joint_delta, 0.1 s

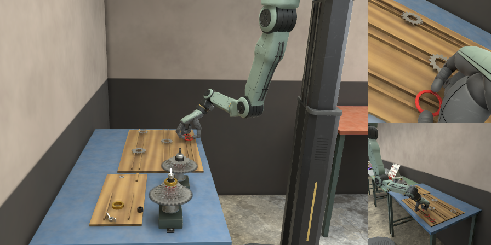R joints 58 13 79 39 -87 -63, 438 -308 29, -3 22 -97, 99 16 0, 22, tips 23 27 129, 22 85 131, 8 53 79, -13 50 70. Torso joints 752. Base. Camera 298 1452 678, 9 -95 -30, -99 -10 2

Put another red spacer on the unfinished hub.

R499497515500492508485t500504499i501496499m500501500r499501499
